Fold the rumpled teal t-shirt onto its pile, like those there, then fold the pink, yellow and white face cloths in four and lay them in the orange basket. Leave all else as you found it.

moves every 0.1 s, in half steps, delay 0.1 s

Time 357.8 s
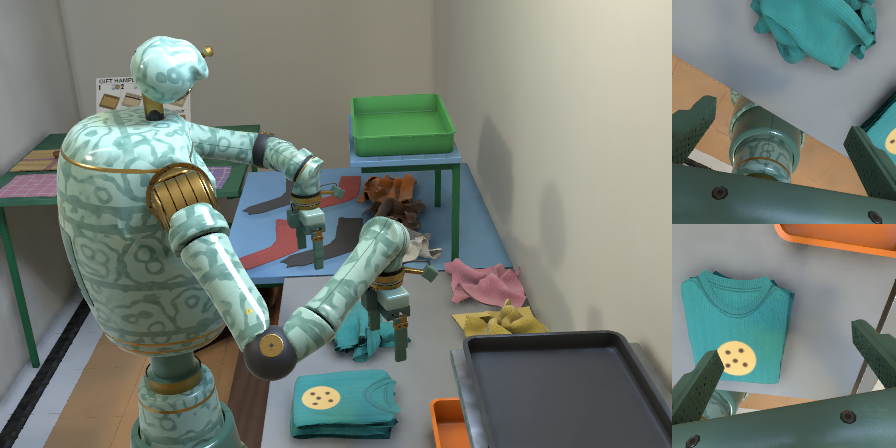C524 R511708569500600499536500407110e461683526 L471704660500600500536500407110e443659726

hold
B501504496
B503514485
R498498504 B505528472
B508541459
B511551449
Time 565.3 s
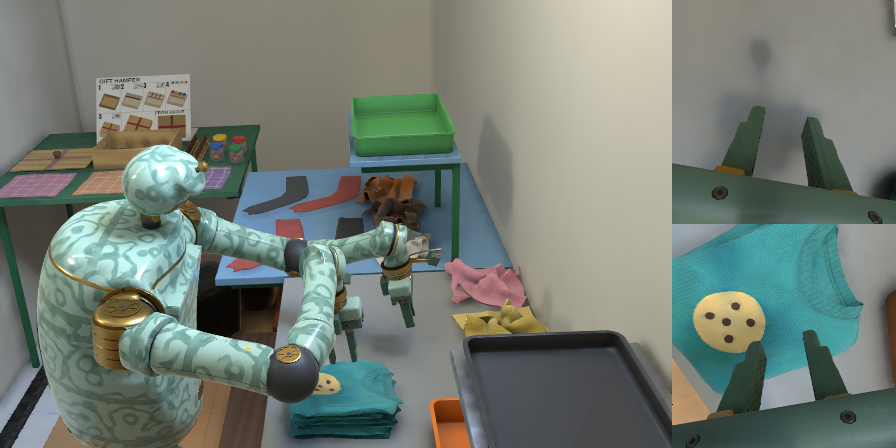C524 R490727585514599500599486491033e470685515 L529741647521598506491508401033e463714682

B515527500
B517531499
B519534499
B521537500
L500500500 B522538500
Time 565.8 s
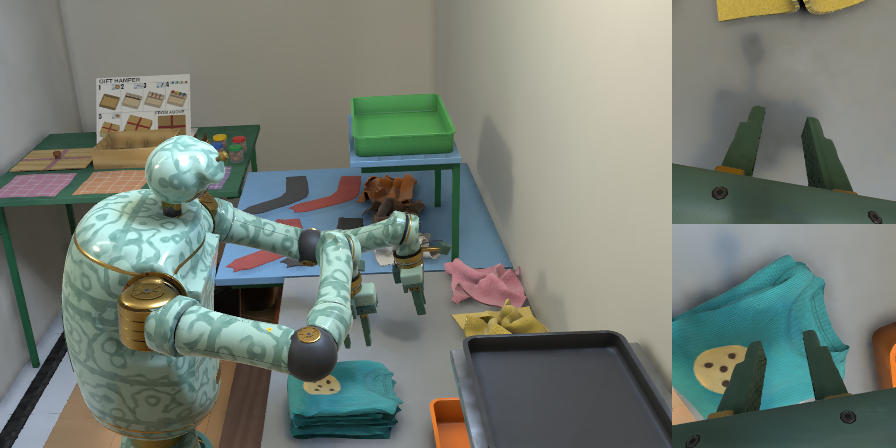C524 R498727600514599500599486490033e478685530 L537741662521598505491507401033e471714697

B521537500
B520536500
B519534500
B518531500
B516528500
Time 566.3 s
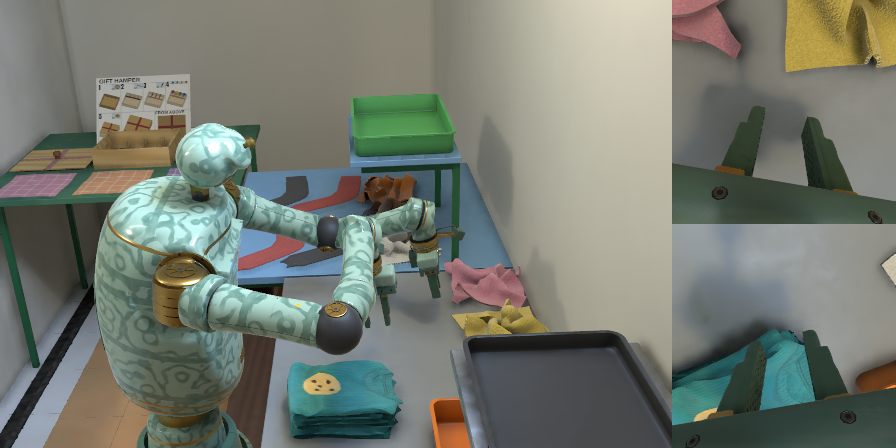C524 R509727620514599500599486490033e489685549 L548741682521598505491507401033e482714717

B513523500
B510517500
B506511500
B503506500
hold
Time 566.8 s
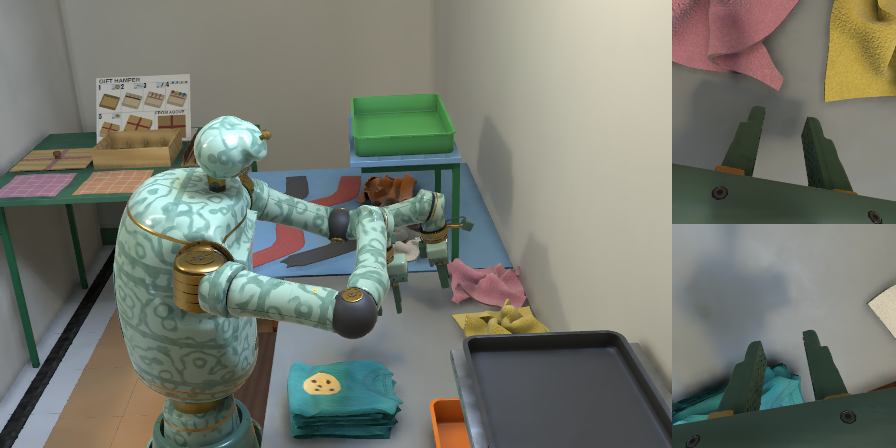C524 R515727631514599500599486490033e495685560 L555741693521598505491507401033e488714728

hold
hold
L505502503498488504500
L511506504494474506500
L511508504494468506500
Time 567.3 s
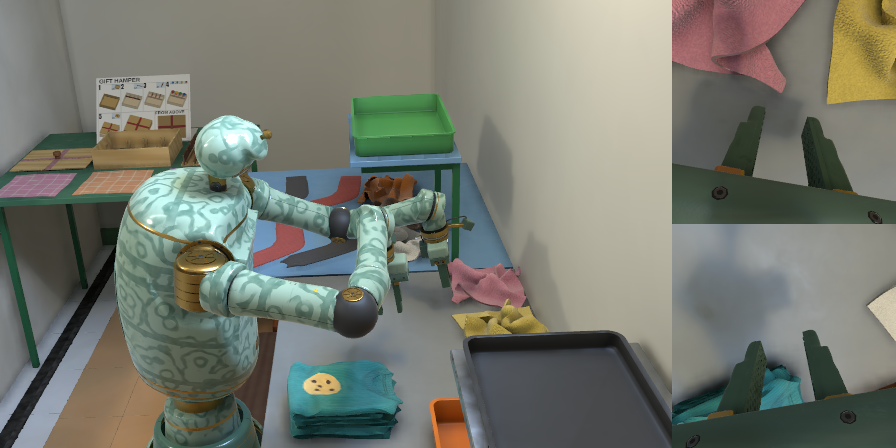C524 R516727631514599500599486490033e496685561 L555741694520598505495507400033e489714728

L511510504494468506500
L511512504494470506500
L510512503494470506500
L509514505494470506500
L508514502493470505500
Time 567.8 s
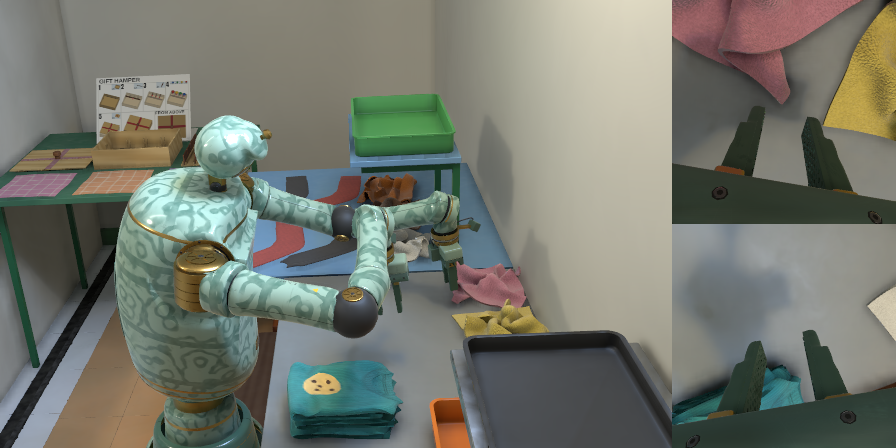C524 R516727631514599500599486490033e495685561 L559745695512599505523502403033e491711724

L508516502494468503500
L505516503495468504500
L504518502494470506500
L504518502494472506500
L504522502497480505500
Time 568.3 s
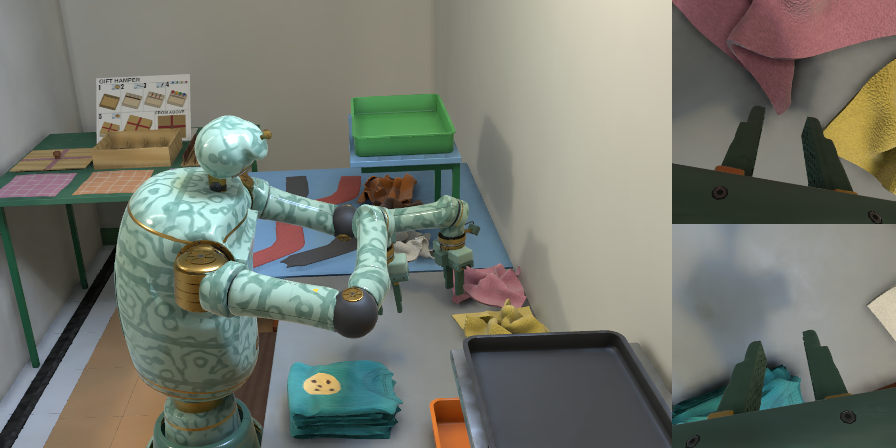C524 R516727631514599500599486490033e495685561 L561750695504600501552498415033e493709720

L504526502498488504500
L501530503499492502500
L501530503501492503500
L502526501501492503500
L500516500499492502500
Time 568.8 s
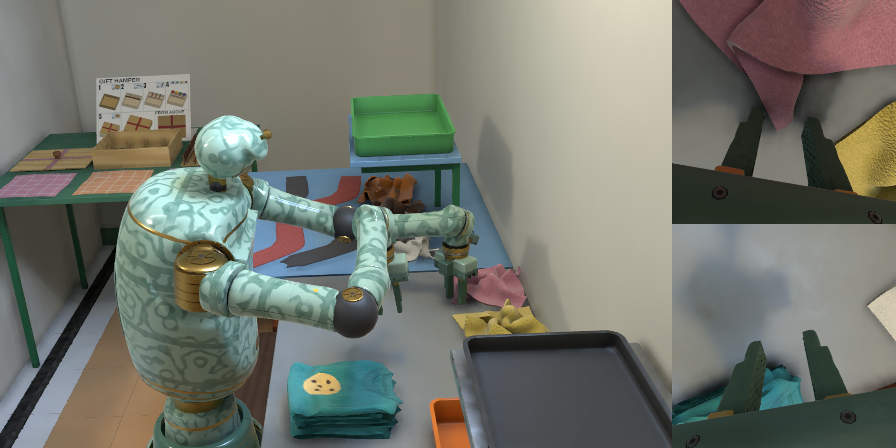C524 R515727631514599500599486490033e495685561 L562758696500600500562500421033e493709717

L499508502500496500500
hold
hold
L497506501500500500493
hold
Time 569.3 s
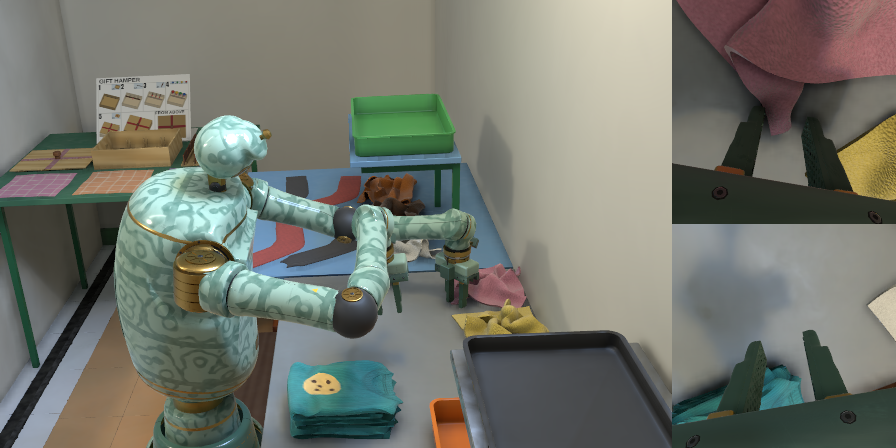C524 R515727631514599500599486490033e495685561 L562759696500600500564500423033e493709717

hold
hold
L498506499499500502494
hold
hold
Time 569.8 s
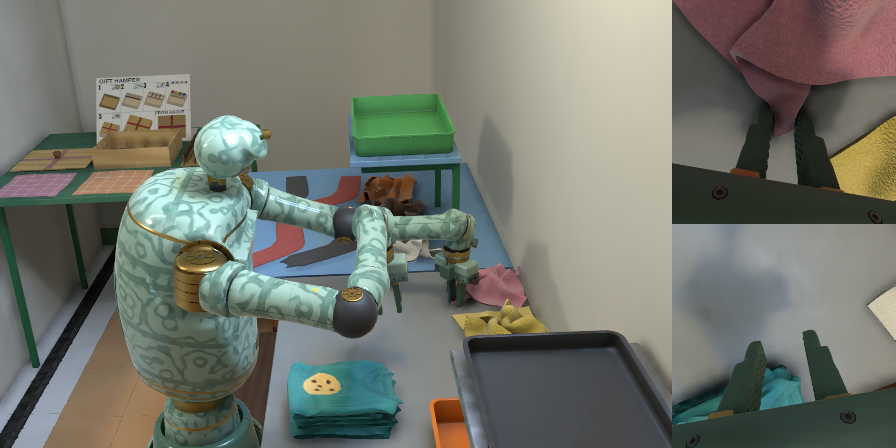C524 R515727631514599500599486490033e495685561 L562759696500600501564500423020e493709717

L498506499498500499497
hold
hold
L498506499499500502495
hold
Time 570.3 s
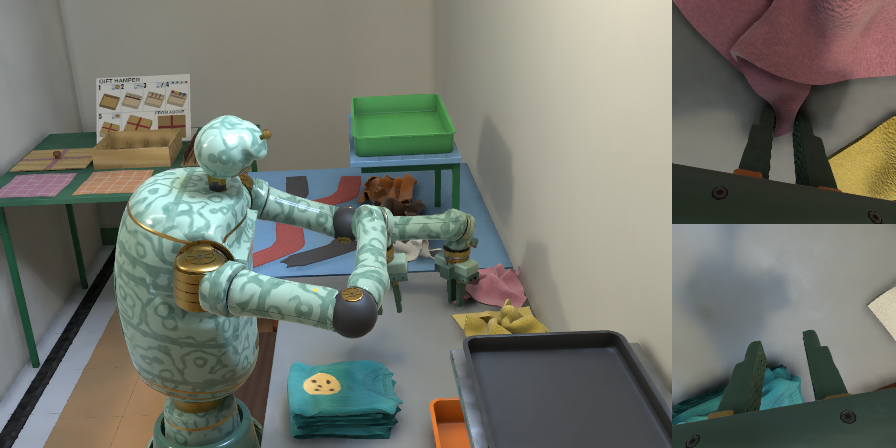C524 R515727631514599500599486490033e495685561 L562759696500600500564500423018e493709717

L498506499500500500495
hold
hold
hold
hold
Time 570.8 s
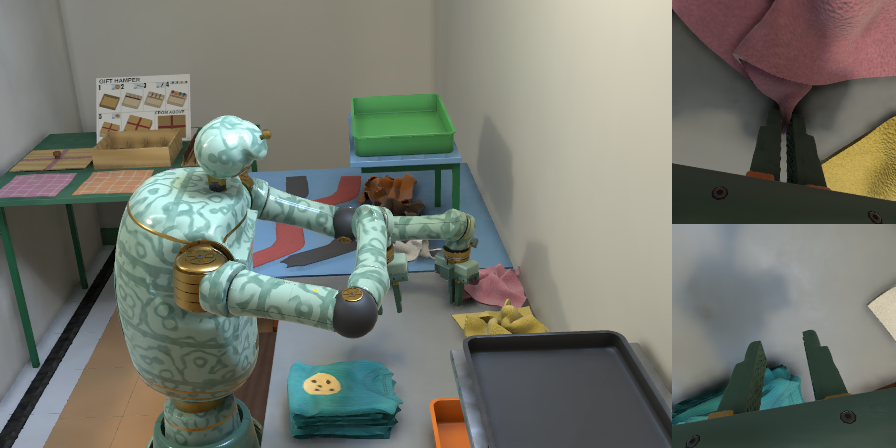C524 R515727631514599500599486490033e495685561 L562759696500600501564500423007e493709717

hold
hold
hold
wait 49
L494490499498506499500
L490474497497512496500
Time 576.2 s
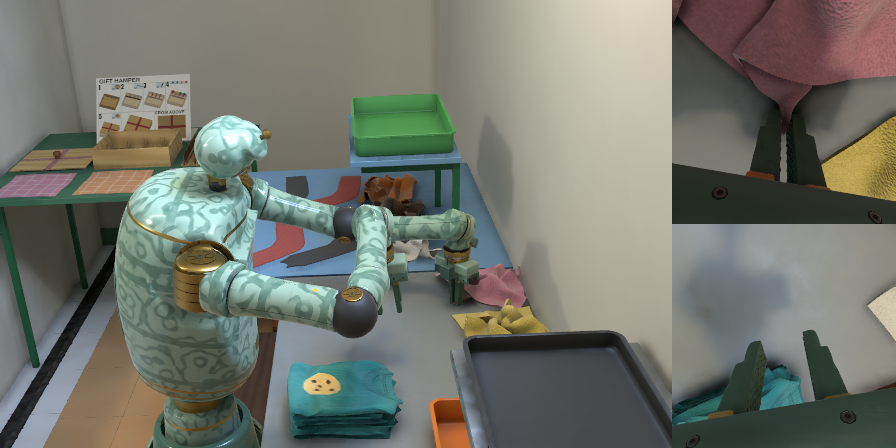C524 R515727631514599500599486490033e495685561 L562759696501600501564500423007e493709717

L485464499499514493495
L479462497501512494500
L476466498500512496500
L472468496500514496500
L465468497500522496500
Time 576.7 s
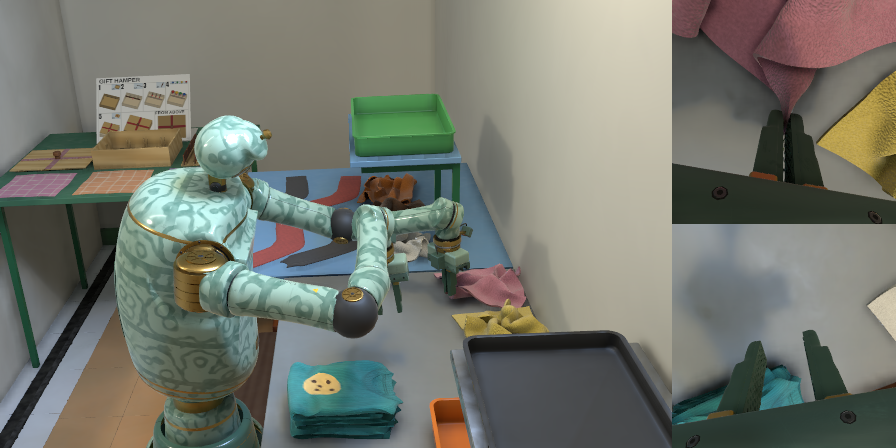C524 R516727631514599500599486490033e495685561 L557750695506600500554497416004e490713723

L458468498503528495500
L449468497503532495500
L442470498503532495500e483492557
L434472496503532495500
L429476496505532496500e481482560
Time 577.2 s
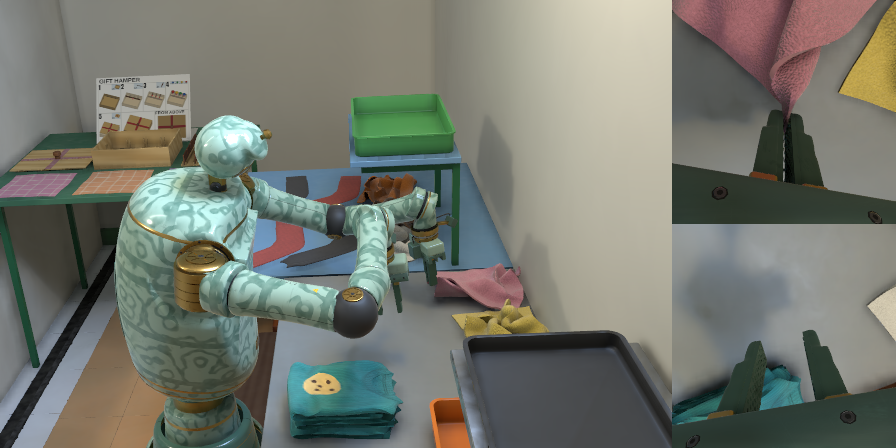C524 R516727631514599500599486490033e495685561 L542741694514599500528496404004e485714738

L428482495505532496500e480480557
L427488496505532496500
L427494496504534497500
L428500495505536498500
L426506494507536499500e479506525
